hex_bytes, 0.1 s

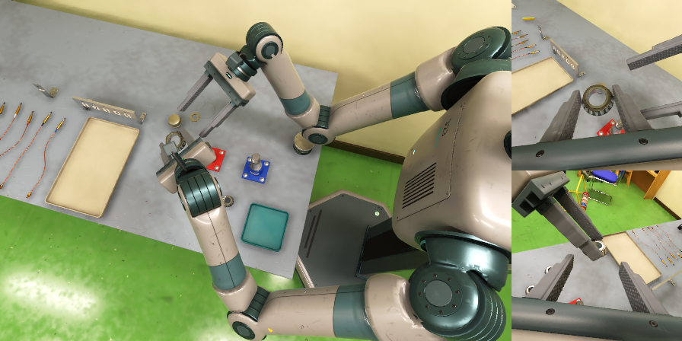R -161 711 400, -69 55 -47, -63 -16 76, 79. L -213 733 352, -40 57 72, 77 -21 60, 55. Camera 1000, 0 94 34, 100 0 0

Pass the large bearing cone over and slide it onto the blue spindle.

800800800800800800620800800800800800800A67
